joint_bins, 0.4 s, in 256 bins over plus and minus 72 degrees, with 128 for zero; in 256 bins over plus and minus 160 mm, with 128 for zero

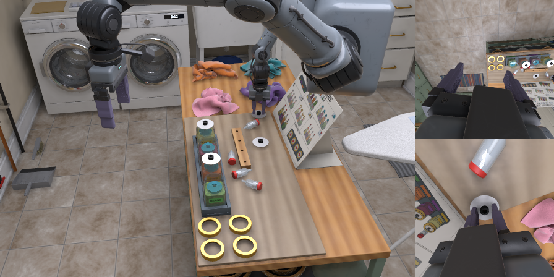R joints 56 74 -120 93 -27 -11 14, 245 -500 40, 0 0 -100, 100 1 0, 32. L joints -34 147 27 78 -78 48 114, 527 419 606, 0 0 -100, 0 -100 0, 94. Torso joints 714. Base. Camera 173 1188 1121, 15 -79 -59, -99 -16 -3

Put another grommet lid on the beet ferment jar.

127 127 128 127 129 128 128 87 128 128 128 128 128 128 128 255 128 128 128 128
